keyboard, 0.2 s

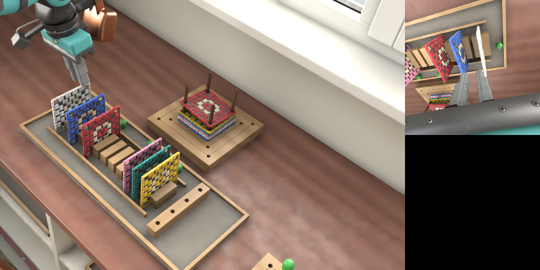R -190 641 800, 19 98 5, -73 11 68, 16. Camera 1593, 8 70 71, 99 -11 0

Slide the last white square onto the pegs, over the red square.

> a21 f11 s5 i2 j2
